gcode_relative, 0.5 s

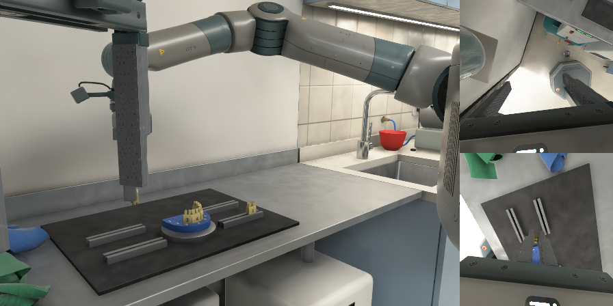R 681 26 108, 1 0 -100, 55 -84 1, 13. L 430 436 253, 0 0 -100, 0 -100 0, 128. Base. Camera 233 643 336, 35 -92 -19, -93 -36 0

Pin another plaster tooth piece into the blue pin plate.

T1 G91 G1 X-58.6 Y-37.9 Z-2.4 A-0.1 B-0.1 C-28.5 S9.6
T2 G91 G1 X-0.1 Y-0.3 Z0.2
